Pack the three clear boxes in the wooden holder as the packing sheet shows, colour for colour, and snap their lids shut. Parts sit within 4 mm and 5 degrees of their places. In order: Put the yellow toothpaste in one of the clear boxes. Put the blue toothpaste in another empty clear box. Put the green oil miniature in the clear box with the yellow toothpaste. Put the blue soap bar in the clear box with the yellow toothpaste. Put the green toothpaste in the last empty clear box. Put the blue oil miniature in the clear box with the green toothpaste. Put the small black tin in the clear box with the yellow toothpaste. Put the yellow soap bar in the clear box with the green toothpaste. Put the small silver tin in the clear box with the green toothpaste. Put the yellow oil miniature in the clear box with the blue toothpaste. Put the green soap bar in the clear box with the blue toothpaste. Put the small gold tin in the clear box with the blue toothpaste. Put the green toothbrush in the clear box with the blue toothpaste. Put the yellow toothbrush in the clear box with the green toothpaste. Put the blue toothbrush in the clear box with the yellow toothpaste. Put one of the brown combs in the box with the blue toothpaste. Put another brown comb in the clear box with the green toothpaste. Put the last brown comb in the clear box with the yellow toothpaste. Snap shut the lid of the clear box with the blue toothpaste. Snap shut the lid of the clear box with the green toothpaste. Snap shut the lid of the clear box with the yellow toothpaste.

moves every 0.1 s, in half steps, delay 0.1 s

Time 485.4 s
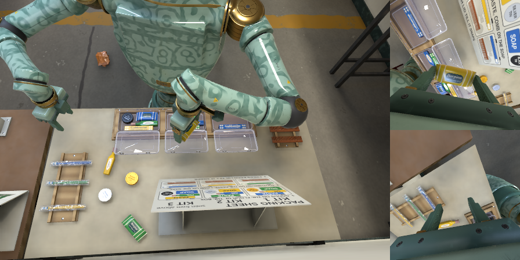C564 R395694350500600500523500597060e354649409 L501673335500600500438500421087e569638332

L458558560501570502500
L465566557501570502500
L475572552500570500500e469572522
L479576551500572500500e475568527
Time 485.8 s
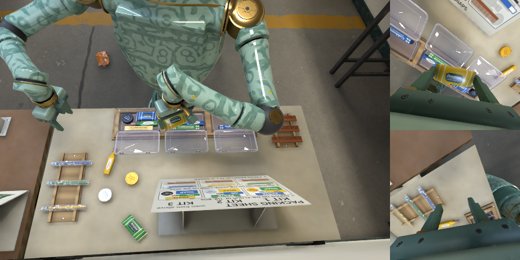C564 R395693350500600500523500597060e354649410 L491687349500600500405501470087e557655334

L481576547498572501500e482570536
L486572544498566501500e488568540
L492546529500540500500e495542526
L497516510500516500500e499514508
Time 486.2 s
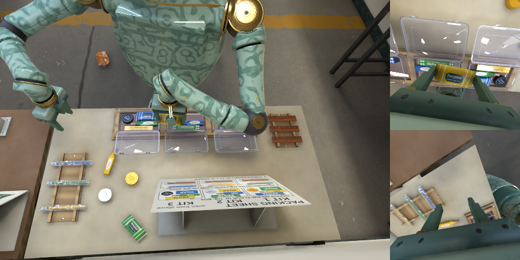C564 R394694350500600500523500597060e354649410 L487703359501600500402501519087e553667341

L500500500
hold
hold
hold
B499500504
